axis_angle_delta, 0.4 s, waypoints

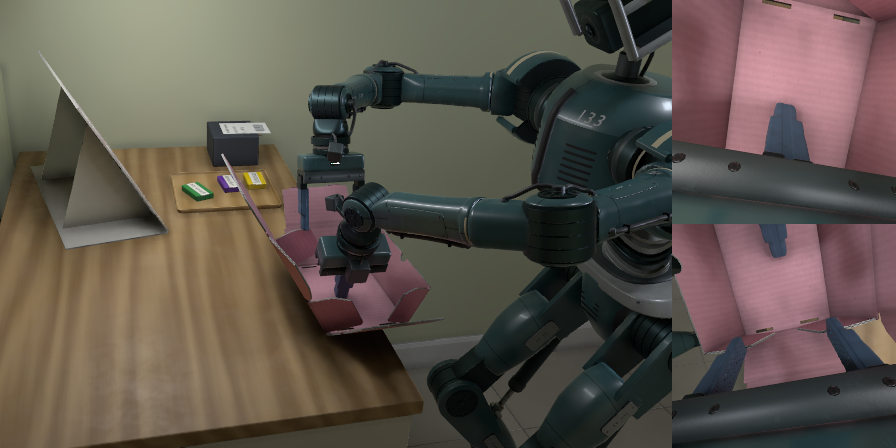R 496 -88 893, -1 26 -97, 100 6 1, 87. L 502 22 817, 2 -39 -92, -100 -1 -2, 0. Base. Camera 838 1043 1464, -27 -86 -44, -96 26 7

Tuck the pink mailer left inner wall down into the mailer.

right position: 0.0 0.0 -1.0; rotation: -0.48 0.88 -0.04 0.4; gripper: 8.8
left position: -0.3 0.6 1.8; rotation: 0.93 0.21 0.29 4.4; gripper: 4.0
base: 0.0 0.0 0.0
